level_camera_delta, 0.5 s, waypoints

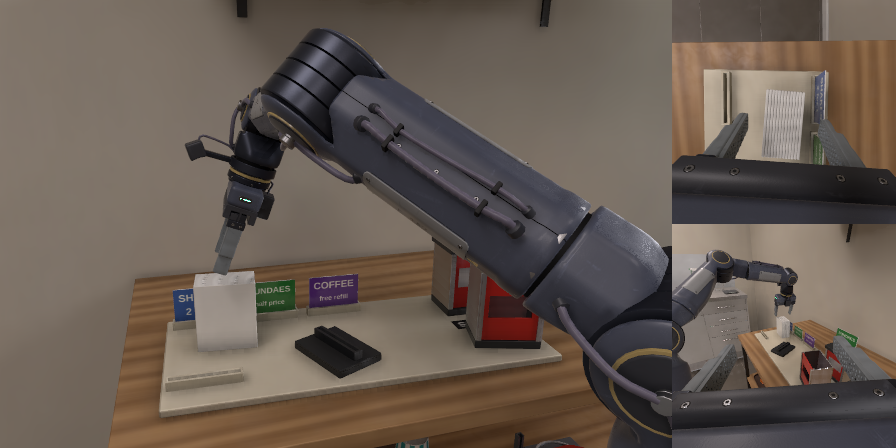R 514 94 629, -97 7 22, 21 -10 97, 110. L -172 282 776, -34 94 -7, -18 0 98, 80. Base. Camera 442, 0 28 96, 100 -1 0

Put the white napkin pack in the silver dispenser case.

R500500500500500500500 L502531501501500500494 B500500500
